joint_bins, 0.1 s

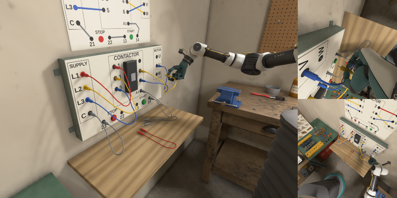R joints 21 64 81 84 -72 132, 532 -547 274, 81 54 -22, -9 -26 -96, 1, tips 18 35 107, 19 57 108, 7 45 62, -10 43 56, -22 42 51. Torso joints 448. Base. Camera 539 414 549, 11 -91 -41, -99 -11 -2

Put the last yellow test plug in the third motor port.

137 122 120 121 123 123 0 128 128 128 128 128 128 128 128 128 128 128 128 128 128 128 128 128 128 128
